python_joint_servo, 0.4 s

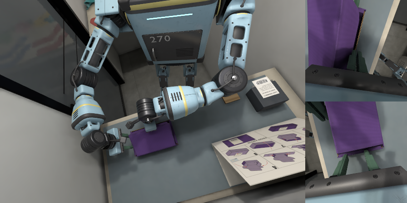R joints 74 32 -64 66 89 -88 -80, 537 -204 92, -13 37 -92, 94 34 0, 45. L joints 84 -2 -85 73 74 -82 4, 446 -110 104, 4 -15 -99, -94 -34 2, 4. Torso joints 512. Base. Camera 602 57 798, -37 -21 -91, -9 98 -19
right.servo_j([1.295, 0.562, -1.124, 1.159, 1.558, -1.538, -1.405])
right.gripper.move(0.045)
left.servo_j([1.461, -0.037, -1.478, 1.278, 1.295, -1.434, 0.077])
left.gripper.move(0.004)
torso.move(0.512)
base.move(0.000, 0.000, 0.000)

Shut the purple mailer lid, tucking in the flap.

right.servo_j([1.286, 0.559, -1.132, 1.158, 1.545, -1.523, -1.406])
left.servo_j([1.488, -0.040, -1.488, 1.397, 1.302, -1.463, 0.203])
left.gripper.move(0.007)
